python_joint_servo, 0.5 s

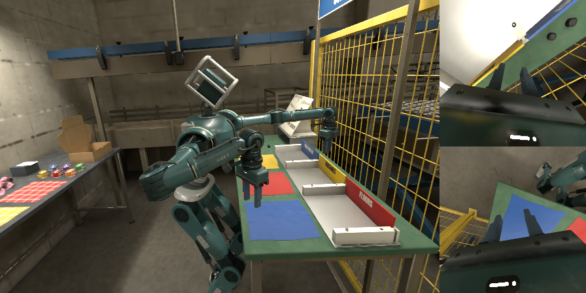R joints 93 91 -73 128 103 -106 -9, 299 -373 156, -1 0 -100, -75 66 1, 46. L joints 91 29 -79 54 83 -100 -13, 608 264 125, 0 2 -100, 60 80 1, 33. Torso joints 356. Base. Camera 419 -1027 559, -30 90 -30, 95 30 -7
right.servo_j([1.615, 1.581, -1.280, 2.234, 1.791, -1.844, -0.161])
right.gripper.move(0.046)
left.servo_j([1.592, 0.510, -1.387, 0.937, 1.455, -1.746, -0.223])
left.gripper.move(0.033)
torso.move(0.356)
base.move(0.000, 0.000, 0.000)

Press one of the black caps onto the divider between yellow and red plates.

left.servo_j([1.584, 0.597, -1.363, 0.920, 1.427, -1.757, 0.016])
